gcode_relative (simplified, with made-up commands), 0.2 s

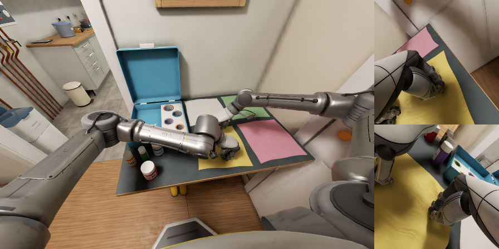R 530 -260 17, 1 0 -100, 3 100 0, 0, tips 17 42 134, 25 53 135, 7 58 136, -11 52 132. L 385 -250 17, 0 0 -100, 3 100 0, 0, tips 18 -44 134, 26 -57 136, 6 -54 136, -11 -52 132. Base. Head -12 46. Camera 133 -18 536, 68 -14 -72, -20 -98 0

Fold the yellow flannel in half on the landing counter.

T1 M100 (thumb) 3.1 23.4 -11.4
T1 M100 (index) -3.3 -12.2 -6.4
T1 M100 (middle) -0.8 -5.6 -4.6
T2 M100 (thumb) 1.1 -1.8 0.2
T2 M100 (index) -0.4 2.0 -0.7
T2 M100 (middle) 0.0 1.2 -0.1
